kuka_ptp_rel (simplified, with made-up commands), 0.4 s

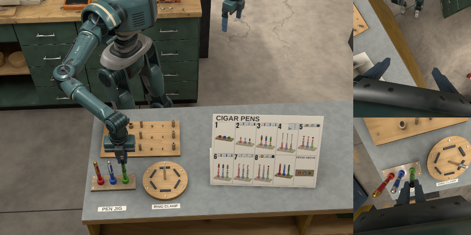R joints 70 74 -72 69 -96 86 -133, 446 -580 152, 1 -3 -100, 80 60 -1, 13. L joints 120 32 -101 87 -65 96 -126, 479 150 375, 0 0 -100, 0 100 0, 110. Torso joints 493. Base. Camera 1190 -1234 1441, -40 54 -74, 81 58 -1

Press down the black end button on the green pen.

R: PTP_REL {A1 0.31, A2 -0.98, A3 0.26, A4 -2.76, A5 0.69, A6 0.74, A7 -1.94}
R: GRIP(0.0)
L: PTP_REL {A1 0.02, A2 0.05, A3 0.01, A4 0.06, A5 0.00, A6 0.00, A7 0.01}
